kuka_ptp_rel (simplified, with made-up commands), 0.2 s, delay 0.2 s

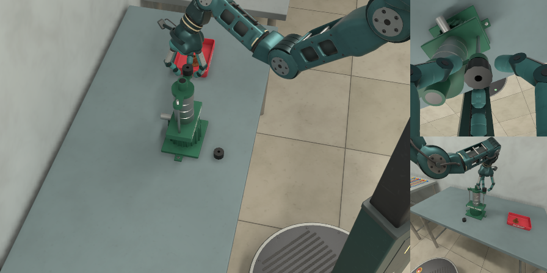R joints -14 33 74 35 -87 122, 561 182 255, 0 0 -100, -23 -97 0, 44, tips 0 -30 152, 26 15 152, -26 15 152. Torso joints 833. Base. Camera -369 773 1363, 50 -35 -79, -57 -82 0

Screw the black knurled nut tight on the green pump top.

PTP_REL {A1 -0.46, A2 7.32, A3 -14.55, A4 -1.94, A5 -8.18, A6 -21.17}
GRIP(38.9)
SET_thumb({thumb_x 0.0, thumb_y 5.1, thumb_z 0.0})
SET_index({index_x -4.5, index_y -1.8, index_z -0.1})
SET_middle({middle_x 4.9, middle_y -3.4, middle_z 0.1})
